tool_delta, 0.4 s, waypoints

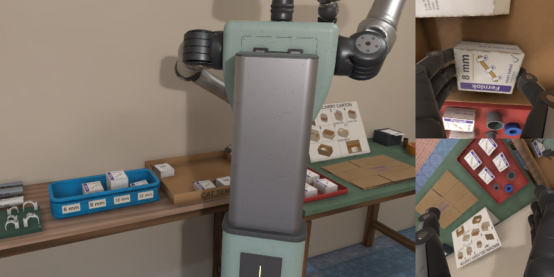R 468 195 1571, 0 100 0, -98 0 21, 126, tips 0 -75 145, 23 74 147, 0 74 147, -23 74 147. L 171 645 1559, 2 100 -2, -40 3 92, 80, tips 0 52 145, 23 -45 147, 0 -45 147, -23 -45 147. Base. Camera 1488, 1 30 95, 100 -2 0

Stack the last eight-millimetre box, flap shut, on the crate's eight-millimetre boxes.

R500500500500500500500m500500500r500500500 L510499418500500480485t500491500i500506500m500505500r500506500 B500500500
